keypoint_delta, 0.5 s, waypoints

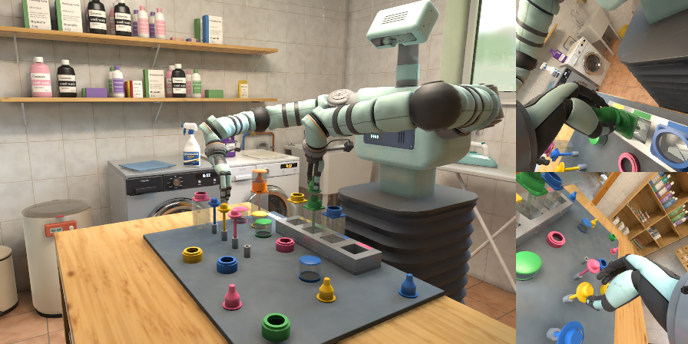R -97 274 1045, -1 100 0, 27 0 -96, 33, tips 13 16 104, 17 62 105, 3 62 105. L 160 242 1022, -1 100 0, 2 0 -100, 23, tips 13 -21 104, 18 -57 105, 3 -57 105. Base. Camera 1284, 0 19 98, 100 0 0

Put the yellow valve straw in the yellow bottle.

R499524499504500483495500516t500511500i500490500m500491500 L502520499499500515500500483t501490498i499507498m501504499 B500500500
